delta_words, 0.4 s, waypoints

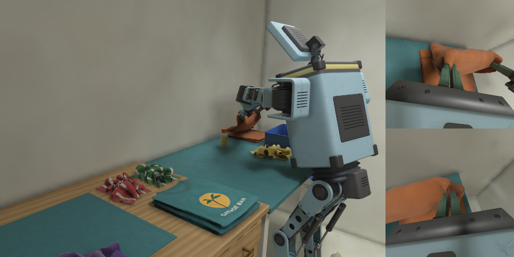R 500 409 2240, -49 70 52, 68 -7 73, 7. L 360 412 2072, -16 60 79, 82 -37 44, 4. Base. Camera 1381, 0 24 97, 100 -2 0

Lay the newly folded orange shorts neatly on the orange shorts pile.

R right 60 down 58 near 74 tipnear 22 ccw 7 tipright 12 close 2 L right 60 down 58 near 75 tipnear 18 ccw 3 tipright 15 close 1 B500500500
